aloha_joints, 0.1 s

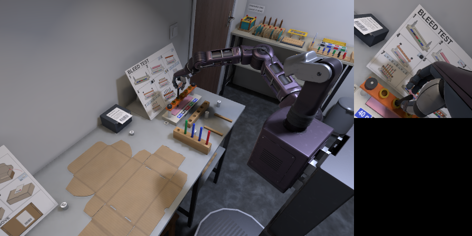R joints 110 24 -113 79 -94 51 -136, 626 -47 194, -1 1 -100, 96 28 -1, 20, tips 13 23 105, 20 55 105, 5 56 106, -8 34 55, -18 33 49. Torso joints 711. Base. Camera -57 574 843, 54 -49 -69, -65 -76 3
[1.916, 0.426, -1.971, 1.386, -1.641, 0.884, -2.365, 0.25, 0.013, 0.023, 0.105, 0.020, 0.055, 0.105, 0.005, 0.056, 0.106, -0.008, 0.034, 0.055, -0.018, 0.033, 0.049, 0.711, 0.000, 0.000, 0.000]

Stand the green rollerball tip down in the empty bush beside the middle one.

[1.964, 0.437, -1.994, 1.598, -1.750, 0.908, -2.131, 0.25, 0.013, 0.023, 0.104, 0.020, 0.055, 0.105, 0.005, 0.057, 0.105, -0.008, 0.034, 0.055, -0.018, 0.033, 0.050, 0.711, 0.000, 0.000, 0.000]
